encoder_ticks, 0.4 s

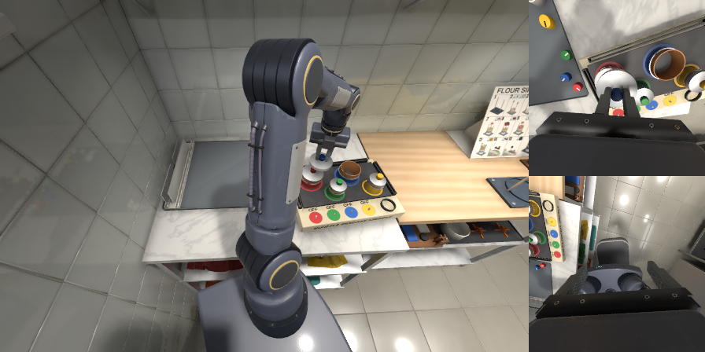R joints -33 16 10 68 -18 109 39, 369 -79 463, 0 0 -100, 0 -100 0, 110. L joints 11 12 -24 98 -14 60 26, 368 457 186, -1 0 -100, 81 -59 -1, 21. Torso joints 530. Base. Head 68 52. Camera 0 71 717, 23 57 -79, 93 -37 0
1675,2230,2166,2823,1838,3292,2491,110,2175,2189,1779,3164,1888,2734,2347,21,530,0,0,2048,2821,2641

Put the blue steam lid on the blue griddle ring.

1675,2230,2166,2823,1839,3292,2492,110,2142,2339,1816,3006,1926,2766,2399,18,530,0,0,2048,2820,2640
